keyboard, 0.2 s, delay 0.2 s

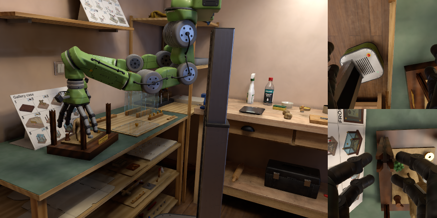R -461 337 1466, 1 100 8, 96 2 -28, 31, tips 18 -21 146, 18 26 147, -18 20 146, -18 -20 146. L -316 311 968, 0 100 0, -87 0 49, 126, tips 18 74 147, 18 -74 147, -18 -74 147, -18 74 147. Base. Camera 1356, 1 23 97, 100 -4 0

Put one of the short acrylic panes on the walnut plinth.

R> d1 r14 w3 x6 thumb 0 5 0 index 0 -3 0 middle 0 -4 0 ring 0 4 0
